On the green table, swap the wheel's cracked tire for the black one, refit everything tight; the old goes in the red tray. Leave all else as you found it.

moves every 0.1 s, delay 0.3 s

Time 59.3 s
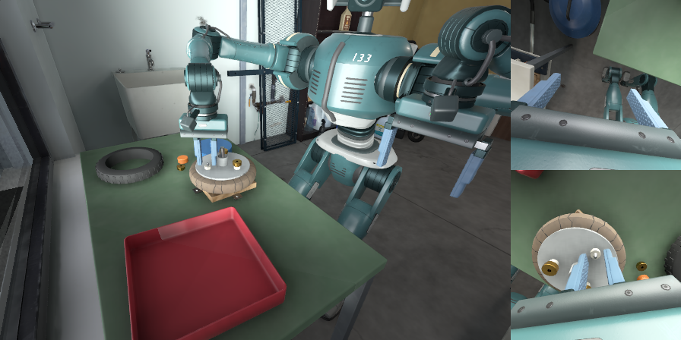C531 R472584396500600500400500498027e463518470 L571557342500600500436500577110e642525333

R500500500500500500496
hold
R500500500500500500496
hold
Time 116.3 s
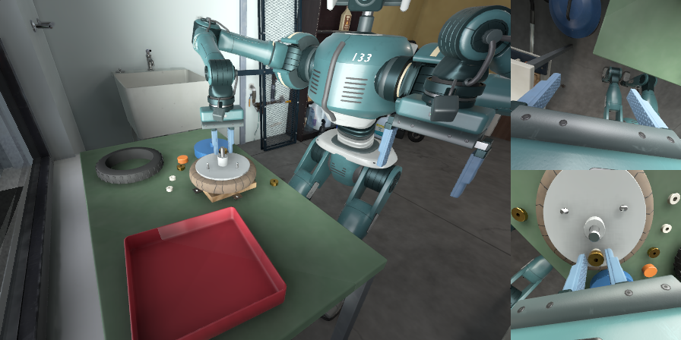C531 R480583414500600500400500495030e462511484 L571557342500600500436500577110e642525333

R500500500500557501500
R500499500500557501500
R500500500500557500500
R500500500500557500500e503491498
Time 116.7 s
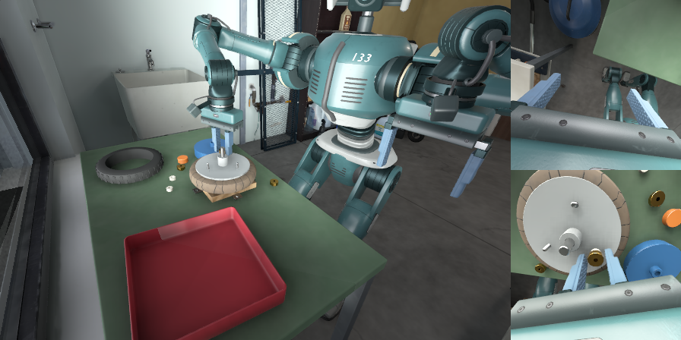C531 R480583414500600500429500570030e462508484 L571557342500600500436500577110e642525333

R500500500500556501500
R500499500500556501500
R500500500500557500500
R500500500500557500500
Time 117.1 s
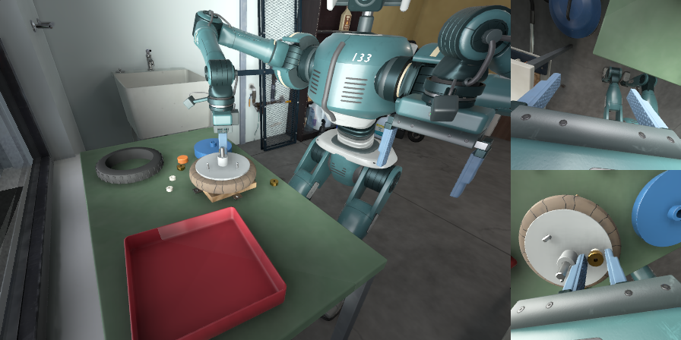C531 R480583413500600500504500600030e464505483 L571557342500600500436500577110e642525333

R500500500500553500500e504490498
R500500500500534500500
hold
R500500500500502500500
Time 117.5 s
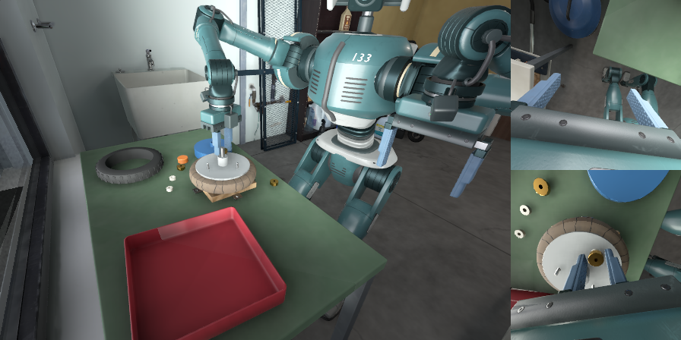C531 R481583414500600500577500564030e465502482 L571557342500600500436500577110e642525333

R500500500500500500493
hold
hold
R500500500500500500493
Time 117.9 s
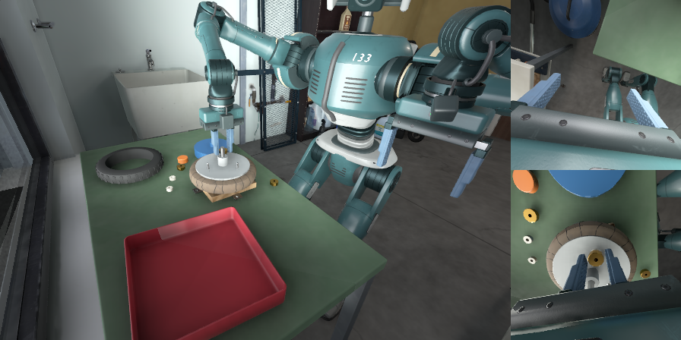C531 R481583414500600500588500547030e465501482 L571557342500600500436500577110e642525333

hold
R500500500500500500493
R500500500500500500504
hold
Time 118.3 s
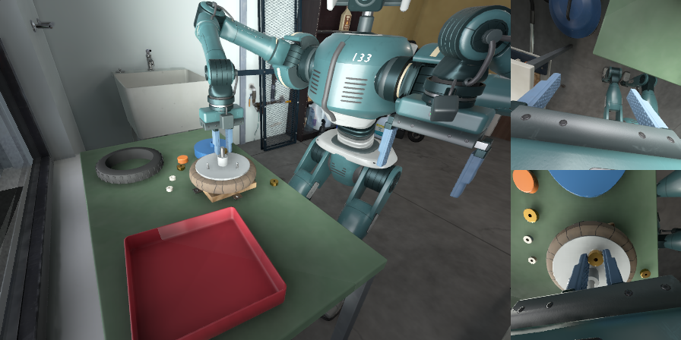C531 R481583413500600500588500547023e465501482 L571557342500600500436500577110e642525333

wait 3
R500500500500476500500
R500500500500453500500
R500500500500444500500
R500500500500444500504
R500500500500443500500e497507503
R500500500500443499500
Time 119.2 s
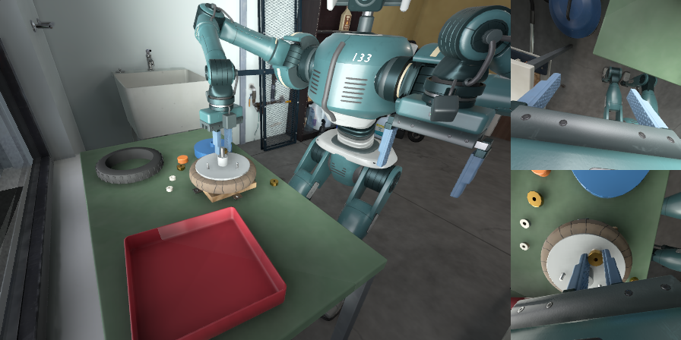C531 R480583414500600500560500580022e464504483 L571557342500600500436500577110e642525333

R500500500500443499500
R500500500500444499500e498506502
R501500500500443500500
R501500500500443500500
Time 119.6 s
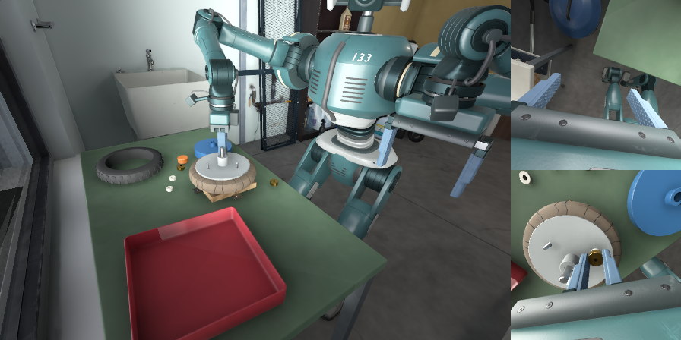C531 R480583414500600500481500598022e463508484 L571557342500600500436500577110e642525333

R500500500500443500500
R500500500500443500500e499504500
R500500500501444499500
R500500500501444499500
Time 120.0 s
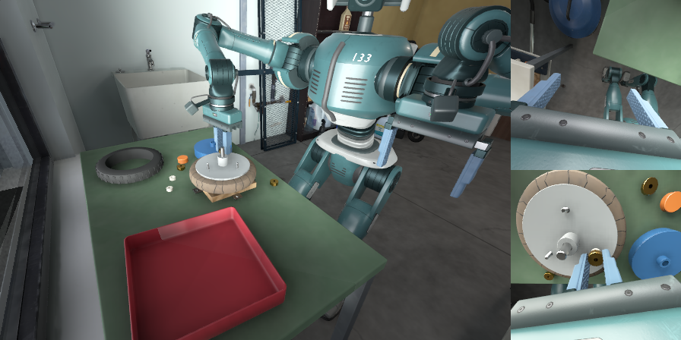C531 R481583414500600500414500551022e462510484 L571557342500600500436500577110e642525333

R500500500500443499500
R500500500500443499500e499504501
R500500500500444499500
R501500500500444499500
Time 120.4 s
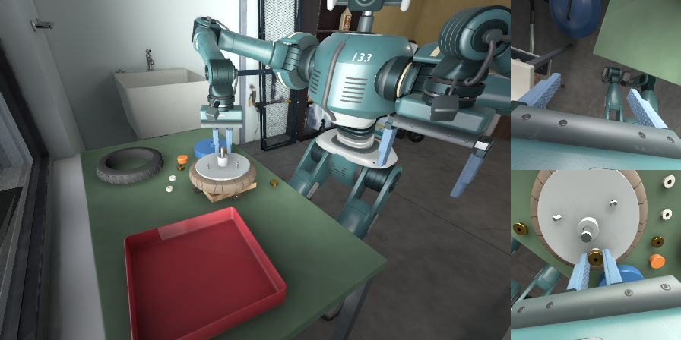C531 R480583414500600500404500471022e461513485 L571557342500600500436500577110e642525333

R501500500500443499500
R500500500500443499500e500502499
R500500500501443499500
R500500500501444500500
